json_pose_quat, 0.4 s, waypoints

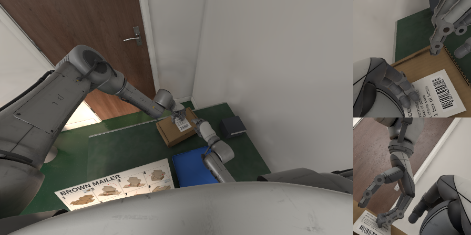R 497 -169 130, 68 24 -70, 66 23 72, 19, tips 15 26 134, 16 75 136, 7 47 80, -11 43 71. L 561 -83 101, -18 14 -97, -49 85 21, 38, tips 14 -24 134, 25 -78 136, 7 -77 135, -11 -78 131. Base. Head -9 57. Camera 120 -9 833, 53 -8 -84, -15 -99 0
{"right": {"position": [0.497, -0.169, 0.130], "rotation": [0.223, 0.533, 0.751, 0.318], "gripper": 0.019, "thumb": [0.015, 0.026, 0.134], "index": [0.016, 0.075, 0.136], "middle": [0.007, 0.047, 0.080], "ring": [-0.011, 0.043, 0.071]}, "left": {"position": [0.561, -0.083, 0.101], "rotation": [0.070, 0.261, -0.958, -0.091], "gripper": 0.038, "thumb": [0.014, -0.024, 0.134], "index": [0.025, -0.078, 0.136], "middle": [0.007, -0.077, 0.135], "ring": [-0.011, -0.078, 0.131]}, "base": [0.000, 0.000, 0.000], "head": [-0.150, 1.001]}

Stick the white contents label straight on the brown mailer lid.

{"right": {"position": [0.526, -0.258, 0.157], "rotation": [0.225, 0.568, 0.735, 0.295], "gripper": 0.039, "thumb": [0.012, 0.011, 0.134], "index": [0.016, 0.090, 0.136], "middle": [0.007, 0.047, 0.079], "ring": [-0.011, 0.044, 0.071]}, "left": {"position": [0.534, -0.094, 0.093], "rotation": [0.073, 0.261, -0.958, -0.097], "gripper": 0.047, "thumb": [0.015, -0.024, 0.134], "index": [0.026, -0.085, 0.136], "middle": [0.007, -0.090, 0.138], "ring": [-0.011, -0.079, 0.131]}, "head": [-0.152, 1.001]}
